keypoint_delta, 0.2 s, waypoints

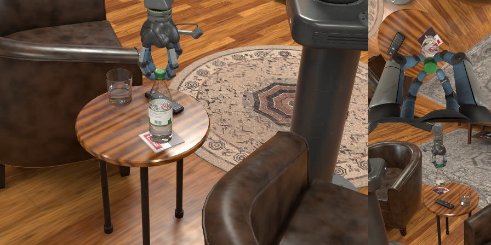R -50 713 1252, 0 100 0, -79 0 -61, 39, tips 0 -27 147, 27 -4 146, 4 28 146, -26 4 145. Camera 1433, 1 57 82, 100 -2 0

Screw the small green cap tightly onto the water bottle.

R500500500525500520475500480t500483500i518504501m497519501r481496501
